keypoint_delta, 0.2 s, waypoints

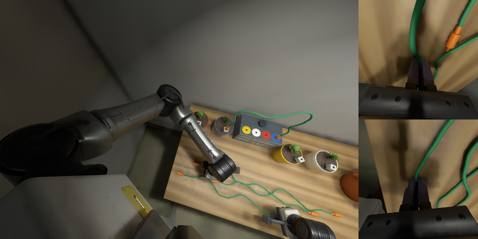R 431 709 -182, 0 100 0, -5 0 100, 5. L 133 689 20, -12 99 3, -28 0 -96, 5. Head 45 69. Camera 730, 0 93 36, 100 0 0

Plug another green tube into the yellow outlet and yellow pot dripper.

R496505491499500505501500495 L506515516500500507500500497 E501499
